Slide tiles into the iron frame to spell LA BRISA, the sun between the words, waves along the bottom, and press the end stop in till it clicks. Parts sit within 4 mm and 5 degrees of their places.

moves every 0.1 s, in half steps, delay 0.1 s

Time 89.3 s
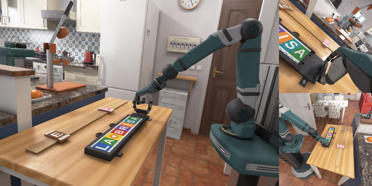C514 R508571457498600494406500533032t515514624i515578625m506545563e609470435

R485492454491500502500
R481500445489500504500
R479502444489500504500
R483502454491500502500
R489502465493500503500
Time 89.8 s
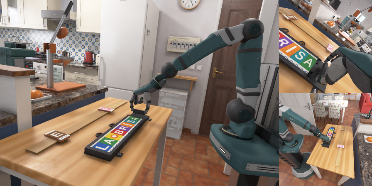C514 R504569446496599487406500533035t516513624i515580625m506545563e608470435

R494502480
hold
hold
hold
R502502500
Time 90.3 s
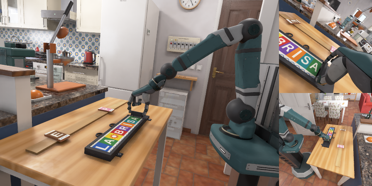C514 R503569441494599484406500533037t516512624i515581625m506545563e607470434

R502504502
R500504502
R500504500
R500506500
R500506500
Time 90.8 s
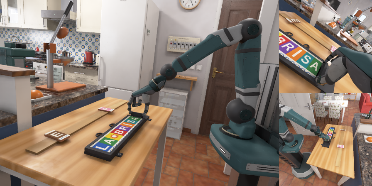C514 R503570441494599485406500533037t516512624i515581625m506545563e607470434

R500504500
R500504498
hold
hold
R500504500
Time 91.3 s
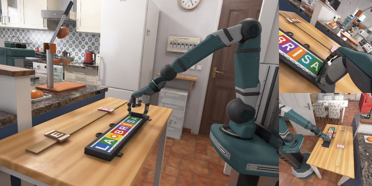C514 R503571441494599484406500533036t516512624i515581625m506545563e606470434

hold
R500502500
R500494500
R500488500
R500490500
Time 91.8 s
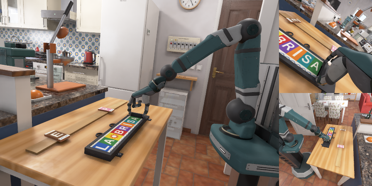C514 R503571441495599484406500533036t515512624i515581625m506545563e606470434

hold
R500500502
R500502502
R500504500
R500506500
R500506500
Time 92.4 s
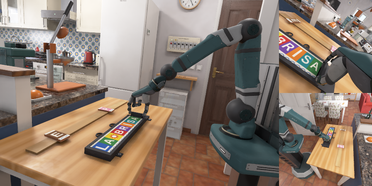C514 R503571441494599484406500533036t515512624i515581625m506545563e607470434

R500504498
hold
hold
R500504500
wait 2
R500498500
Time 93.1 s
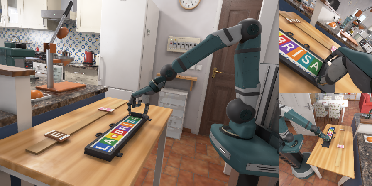C514 R503571441494599484406500533037t516512624i515581625m506545563e606470434

R500492500
hold
R502498502500498498500
R502502502
R500504500
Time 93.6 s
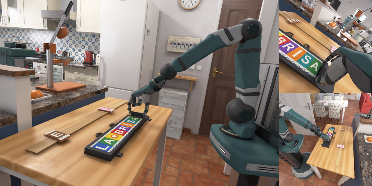C514 R503570441495599485405500532037t516512624i515581625m506545563e607470434

R500504500500500500500
R500504500
R500504500
R500506498
hold
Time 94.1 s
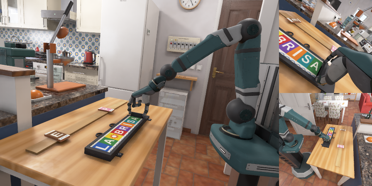C514 R503571441495599485405500532036t516512624i515581625m506545563e606470434

hold
hold
Rt500507500i500493500
Rt501500500i500499500
Rt500498500i500502500
Rt500496500i500504500
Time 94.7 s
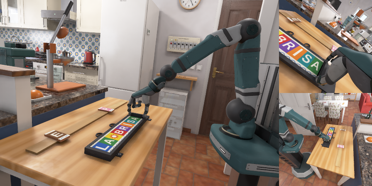C514 R503572441495599485405500532038t515511624i515583626m506545563e606470435

Rt500493500i500506500m500499503
Ri500506500m500500506
Rt500497500i500503500m500498507
Rm500500506
R500494500m500500505
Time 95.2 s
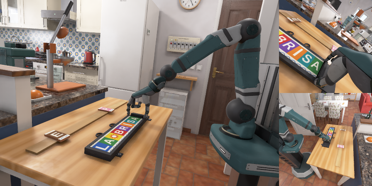C514 R503571441495599485405501532047t515504624i515589626m506543569e606470434

R500486500
R502480502m500500503
R503480507
R503486507
R502494502500500502500
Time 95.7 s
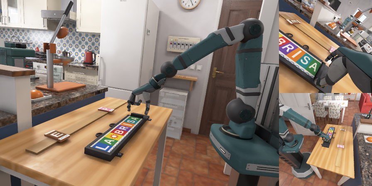C514 R503567442495599485405500533047t515505624i515589626m506543574e608470434

hold
R500500500500500500500
hold
R500502500t500512500i501489500
R500504500
R500504500t500511500i500490500
R500504500t500509500i500488500
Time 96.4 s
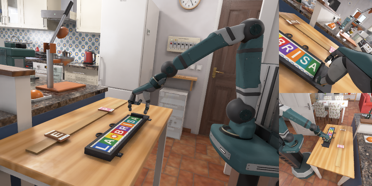C514 R503567442495599485405500533035t515513624i515581626m506543574e609470434

R500506500t500509500i500488500
R500508500t500509500i500494500
R500508500t500501500i500498500
R500508500t500508498i501488497m500500499
R500510500t502523493i504472491m500500497
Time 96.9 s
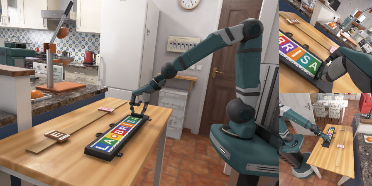C514 R503569442495599485405500533018t515524624i515569626m506543574e608470434

Rt504537485i507461482
R498508502t504536484i505471484m500500497
Rt499489504i497519506m500500502
hold
hold
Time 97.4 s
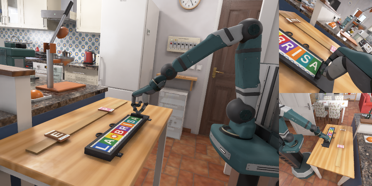C514 R503570442495599485405500533000t516539620i518549620m507543571e607470434

Rt499488503i498510502
R502496500t499478502i498518501
R502478500t499462500i499533500
R504452509502500498500t501451495i500539498
R509430524504500499500t501474498i501524499
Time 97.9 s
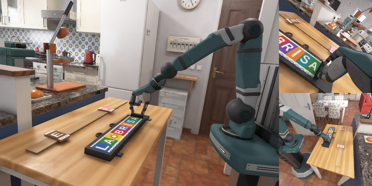C514 R503568442495599485406500533030t515516625i514578626m507544574e609470434

R511432533506500499500t500493500i501508500
R510448529505500497500t500506502i500498501
R506468520503500496500
R502486511t500502501
hold
